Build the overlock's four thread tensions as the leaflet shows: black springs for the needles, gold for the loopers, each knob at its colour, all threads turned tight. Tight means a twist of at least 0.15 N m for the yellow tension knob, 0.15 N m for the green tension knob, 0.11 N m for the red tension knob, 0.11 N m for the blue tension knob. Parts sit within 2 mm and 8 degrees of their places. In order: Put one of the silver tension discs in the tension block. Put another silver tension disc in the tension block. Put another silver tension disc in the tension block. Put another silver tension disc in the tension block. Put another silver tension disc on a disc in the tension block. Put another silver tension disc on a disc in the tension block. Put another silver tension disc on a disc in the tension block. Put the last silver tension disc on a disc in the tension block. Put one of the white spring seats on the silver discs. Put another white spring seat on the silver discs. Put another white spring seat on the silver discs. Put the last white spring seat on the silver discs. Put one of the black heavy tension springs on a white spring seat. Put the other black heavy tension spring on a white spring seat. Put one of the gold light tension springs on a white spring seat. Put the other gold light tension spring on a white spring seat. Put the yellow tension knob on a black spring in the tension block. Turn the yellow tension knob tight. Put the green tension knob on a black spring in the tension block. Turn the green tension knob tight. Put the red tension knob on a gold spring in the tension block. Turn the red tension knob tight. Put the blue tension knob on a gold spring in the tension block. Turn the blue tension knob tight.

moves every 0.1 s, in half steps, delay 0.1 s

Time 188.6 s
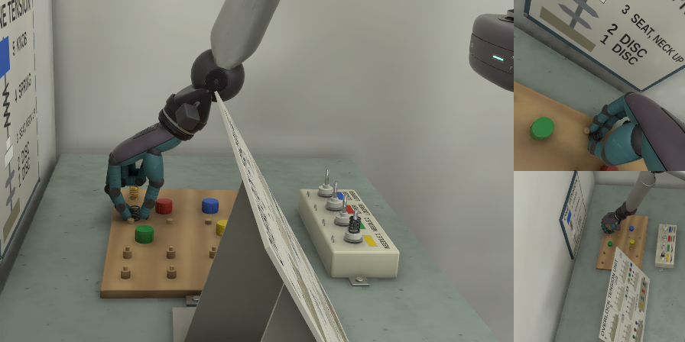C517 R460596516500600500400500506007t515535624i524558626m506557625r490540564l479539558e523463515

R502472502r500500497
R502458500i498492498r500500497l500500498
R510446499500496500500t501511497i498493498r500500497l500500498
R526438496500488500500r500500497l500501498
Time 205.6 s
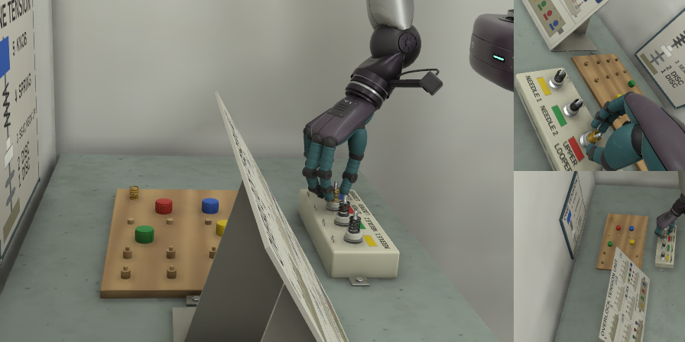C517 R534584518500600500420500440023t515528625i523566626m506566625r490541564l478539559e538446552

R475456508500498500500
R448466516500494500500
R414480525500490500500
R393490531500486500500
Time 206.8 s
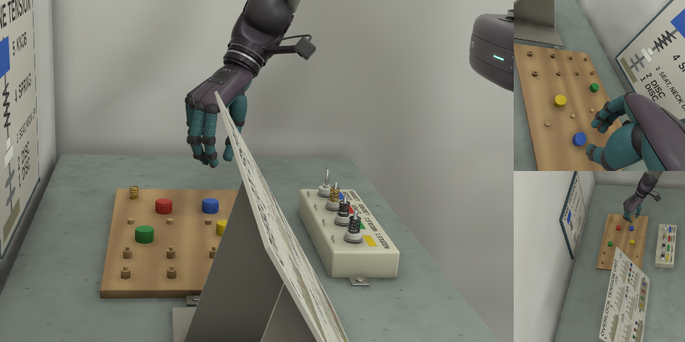C517 R487578531500600500433500425023t515528625i523566626m506566625r490541566l478539559e539446554

R383524534500486500500e442580471
R387532532500486500500
R407538526500488502500
R434540518502488502500
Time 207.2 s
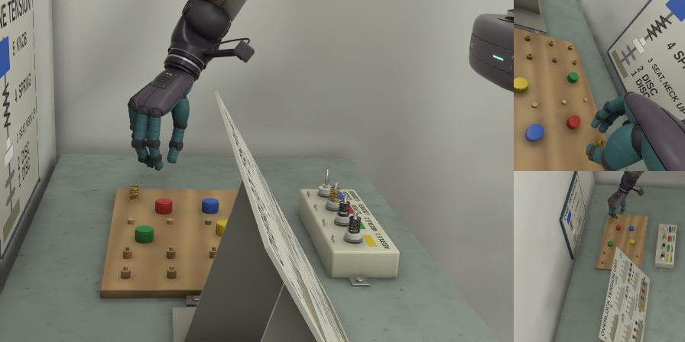C517 R463583537501600499442500419023t515528625i523566626m506566625r490541566l478539559e526464546

R465530509
R486518505
R498506502500500502500
hold
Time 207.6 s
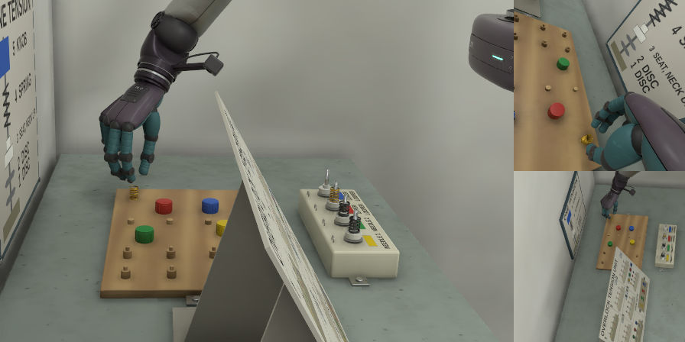C517 R456589539500600500445500416023t515528625i523566626m506566625r490541566l478539559e524471546

R502500500
hold
hold
R502512498
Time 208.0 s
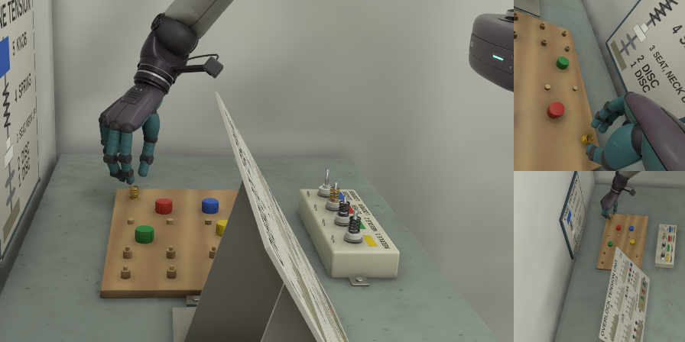C517 R456589539500600500445500416023t515528625i523566626m506566625r490541566l478539559e524471546

R500526498
R502534498
R500532500
R502524500
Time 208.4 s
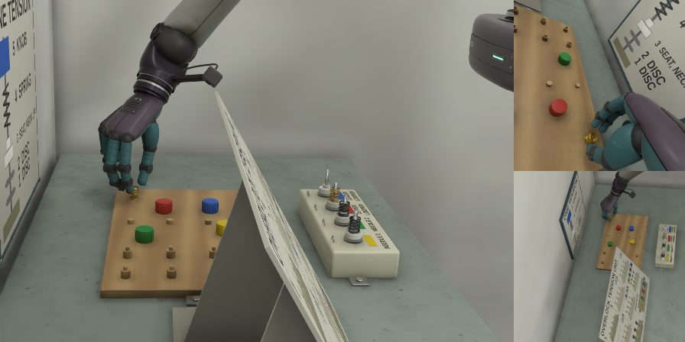C517 R456593539500600500445500416023t515528625i523566626m506566625r490541566l478539559e523474546

R502516500
hold
hold
hold
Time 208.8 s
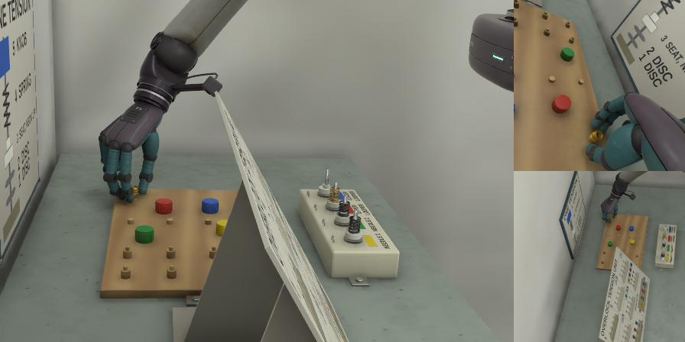C517 R456596539500600500445500416023t515528625i523566626m506566625r490541566l478539559e522477546

Rt500506500i500494500m500495500
hold
Rt500506500i500494500m500494500
Rt500505500i500494500m500494500
Rt500505500i500494500m500494500
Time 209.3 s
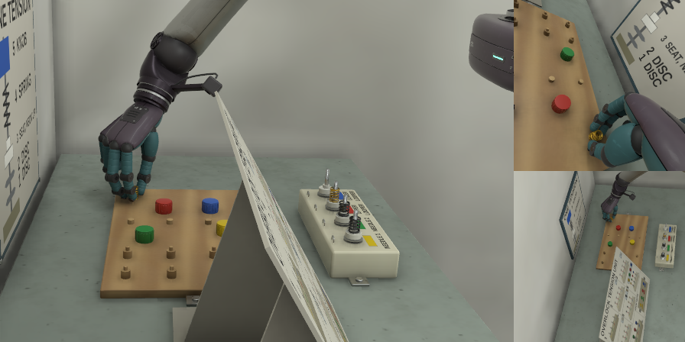C517 R456596539500600500445500416011t515534625i523560626m506560626r490541566l478539559e522477546

Rt500500499i500498500m500494500
Rt501505498i500497498m500498498
Rt501511497i499496498m499498498r500500498l501501498
R502498500t501512497i499496498r500500497
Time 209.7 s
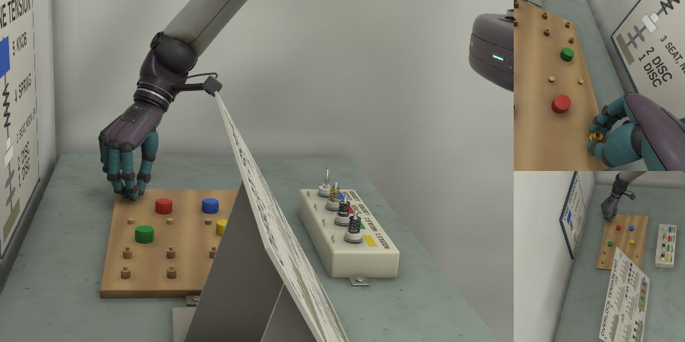C517 R456596539500600500445500416007t515535624i524557626m506557625r490541565l479539559e522477546

R502490500t501510497m500497498l501500497
R502480500i499494498m500496498r500500497l500500498
R502464500r500500497l500500498e506474501
R506452499r500500497l500500498e510462501
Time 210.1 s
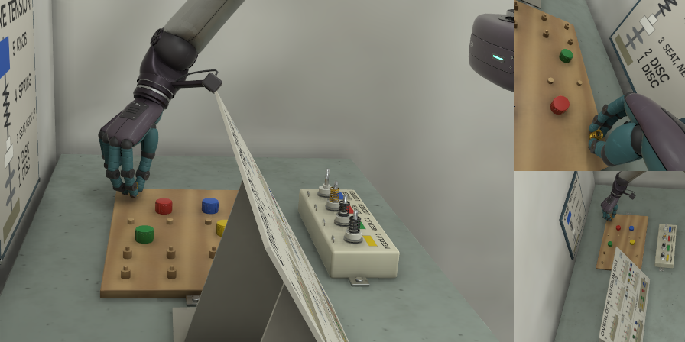C517 R456593539500600500445500416006t515536624i524557626m506558625r490540561l479540556e523475546

R520442498r500500497l500501498
R540436497t501509497l500501498
R571440496r500501497l500501498
R597448492t501510497m500495498l500501498
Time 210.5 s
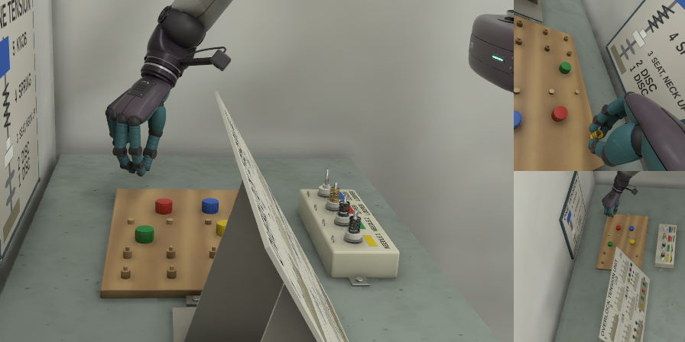C517 R462583538500600500445500417006t515536624i524557626m506558625r490541558l479541553e527463547

R615460490e550418524
R621468490i498494498r499501499l500501499e554426531
R623478491e553436533
R625482491e554446531
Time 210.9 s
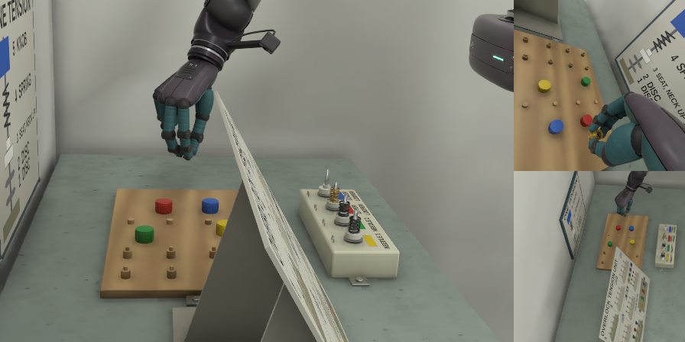C517 R483577537499600500445500417006t515536624i524557626m506557625r490542556l478542551e537448552

R625486489e553454533
R625488491
R625492491
R625496489
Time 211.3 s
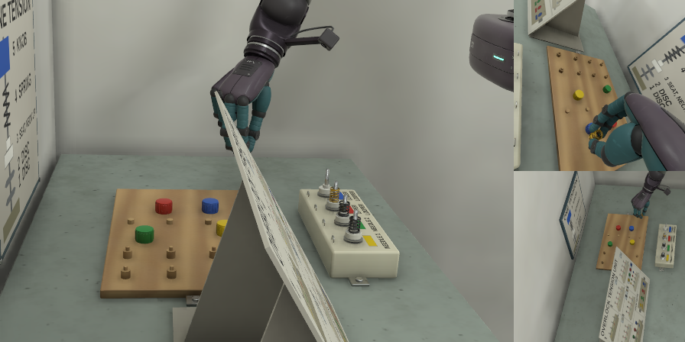C517 R502575536499600500445500417006t515536624i524558626m506557625r490542556l478542551e544442557

R627498489e553480543
R623502489e552488547
R605506491e542498544
R579510493e529506537
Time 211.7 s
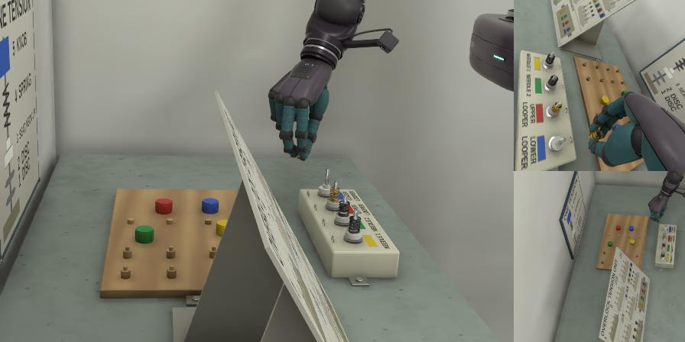C517 R524575534499600500445500417006t515536624i524558626m506557625r490542556l478542551e554438564

R547510496
R522510498
hold
hold
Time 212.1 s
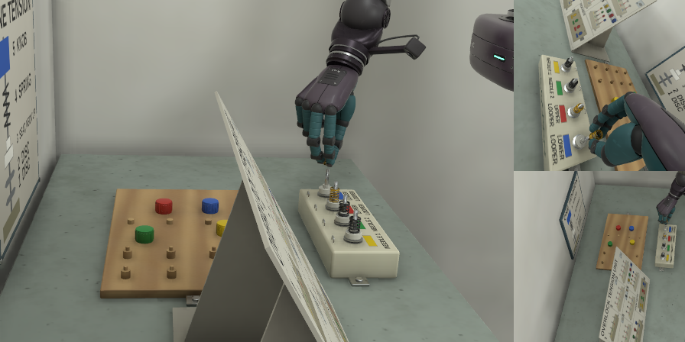C517 R532577534500600500445500416006t515536624i524558626m506557625r490542556l478542551e558439570

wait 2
R500500500
R500502500
R500504498
R502506498
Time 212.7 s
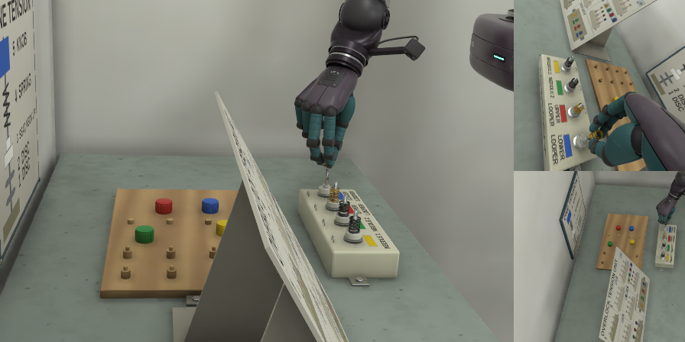C517 R532577534500600500445500416006t515536624i524558626m506557625r490542556l478542551e557440570

R502506498
R502506500
R502508500
R502510500
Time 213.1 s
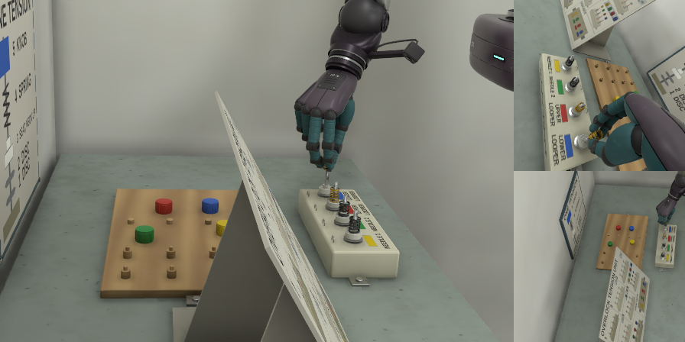C517 R532578534500600500445500416006t515536624i524558626m506557625r490542556l478542551e557441571

R502512500
R502512500
R502512500
R502512498
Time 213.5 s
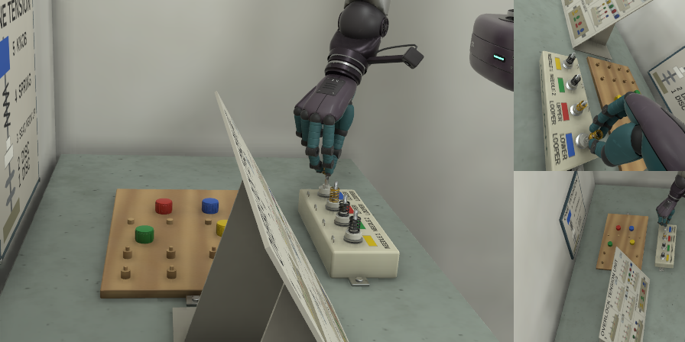C517 R532580534500600500445500416006t515536624i524558626m506557625r490542556l478542551e556443572

R502512498
R502514500
R500512500
R500512500
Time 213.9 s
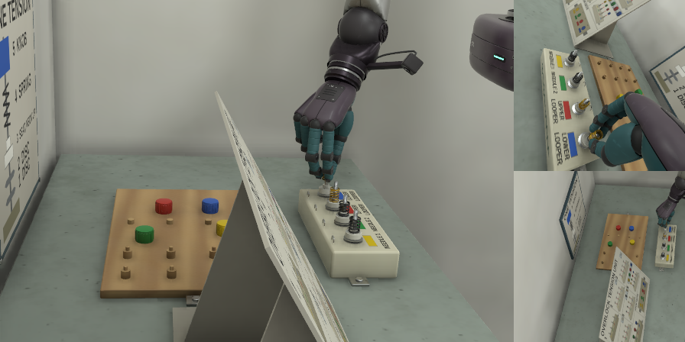C517 R532583534500600500445500416006t515536624i524558626m506557625r490542556l478542551e555446574

R502508498
hold
R504502498
R506500501
